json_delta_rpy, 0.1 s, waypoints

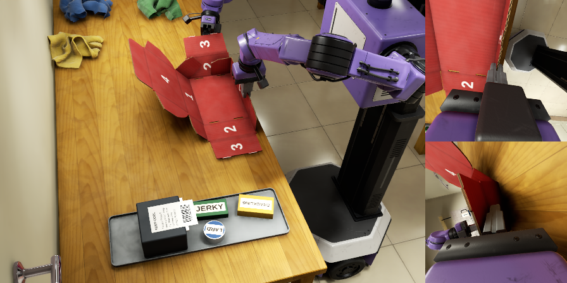R 492 -300 59, 34 81 -47, -12 -46 -88, 0. L 409 -52 64, -1 -15 -99, -100 0 1, 3. Base. Camera 772 1020 1028, -16 -67 -73, -97 23 0

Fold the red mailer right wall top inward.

{"right": {"position": {"x": 8.0, "y": 34.1, "z": 5.0}, "rotation": {"roll": -7.3, "pitch": -6.4, "yaw": 1.4}}, "left": {"position": {"x": -0.2, "y": -1.5, "z": -1.3}, "rotation": {"roll": -1.3, "pitch": 0.5, "yaw": -0.1}, "grip": 0.00}}
